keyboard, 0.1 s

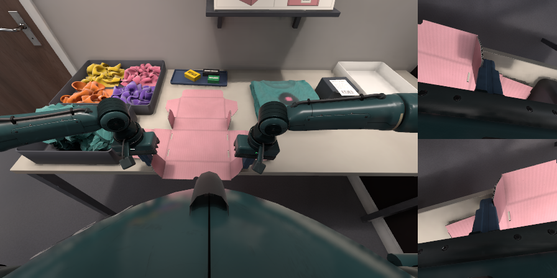R 117 476 269, -12 99 1, -99 -12 2, 0. L -190 475 278, 12 99 0, -99 12 1, 0. Base. Head 0 52. Camera 531, 0 79 62, 100 0 0

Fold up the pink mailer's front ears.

R> a9 j3 L> d9 r1 l3
